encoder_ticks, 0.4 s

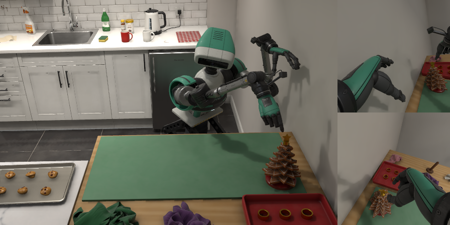R joints 126 25 -71 35 61 -83 60, 747 -302 298, 30 30 -91, 71 -71 0, 21, tips 15 22 124, 15 73 125, 6 44 72, -10 40 65, -22 39 57. L joints 95 -9 -16 102 10 -108 37, 547 5 391, 51 -38 -77, -85 -6 -53, 96, tips 15 12 123, 21 -106 124, 4 -106 125, -12 -107 122, -28 -104 102. Torso joints 167. Base. Camera 1427 -1484 1093, -66 57 -49, 66 75 -3
3479,2333,1240,2451,2737,1105,2726,21,15,22,124,15,73,125,6,44,72,-10,40,65,-22,39,57,3123,1951,1865,3203,2160,820,2474,96,15,12,123,21,-106,124,4,-106,125,-12,-107,122,-28,-104,102,167,0,0,2048

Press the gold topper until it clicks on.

3483,2524,1266,2626,2765,1045,2690,21,15,22,124,15,72,125,6,44,74,-10,40,65,-21,39,59,3123,1952,1866,3204,2160,820,2474,96,15,12,123,21,-106,124,4,-106,125,-13,-107,122,-28,-104,102,167,0,0,2048
